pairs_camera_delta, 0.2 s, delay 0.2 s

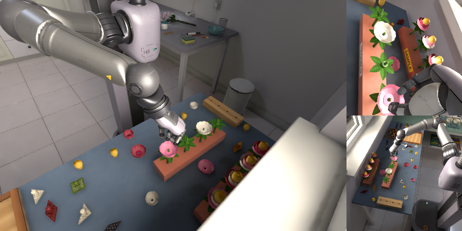R -14 65 490, -25 66 71, 95 32 4, 7, tips 12 25 104, 13 54 105, 5 37 62, -8 34 55. Base. Camera 549, 6 -71 -70

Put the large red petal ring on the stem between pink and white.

position x=-65 y=-3 z=+50 rotation rx=-0.6 ry=-0.4 rz=-15.9 grip=+1 thumb thumb_x=+0 thumb_y=+0 thumb_z=+0 index index_x=+0 index_y=+0 index_z=+0 middle middle_x=+0 middle_y=+0 middle_z=+0 ring ring_x=+0 ring_y=+0 ring_z=+0 | base forward=+0 left=+0 turn_left=+0.0
